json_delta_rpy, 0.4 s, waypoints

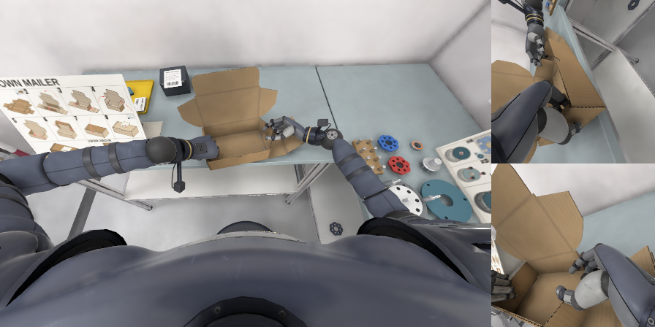R 493 -104 915, -16 92 -35, 98 18 4, 17, tips 27 24 124, 18 69 125, 6 43 71, -10 40 65, -21 39 59. L 421 119 890, 40 12 -91, -21 98 3, 3, tips 13 -33 123, 17 -51 122, 6 -50 68, -11 -43 56, -22 -41 51. Base. Head -2 64. Camera 104 -5 1451, 44 -2 -90, -4 -100 0

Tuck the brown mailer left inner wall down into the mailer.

{"right": {"position": {"x": -1.5, "y": 6.8, "z": -18.1}, "rotation": {"roll": -0.1, "pitch": 1.4, "yaw": 0.4}, "grip": 0.43, "thumb": {"thumb_x": -11.2, "thumb_y": -14.9, "thumb_z": 0.7}, "index": {"index_x": -2.9, "index_y": 16.3, "index_z": 0.2}, "middle": {"middle_x": 0.1, "middle_y": -0.1, "middle_z": 1.5}, "ring": {"ring_x": -0.1, "ring_y": 0.4, "ring_z": -0.4}, "little": {"little_x": 0.3, "little_y": 0.0, "little_z": 0.1}}, "left": {"position": {"x": 3.7, "y": 5.1, "z": -15.0}, "rotation": {"roll": -0.2, "pitch": 0.8, "yaw": 0.0}, "grip": 0.05, "thumb": {"thumb_x": 1.0, "thumb_y": 2.0, "thumb_z": 0.0}, "index": {"index_x": 0.1, "index_y": -0.4, "index_z": -0.4}, "middle": {"middle_x": 0.0, "middle_y": 0.2, "middle_z": 0.9}, "ring": {"ring_x": -0.2, "ring_y": -0.1, "ring_z": -0.3}, "little": {"little_x": 0.4, "little_y": 0.0, "little_z": 0.0}}}
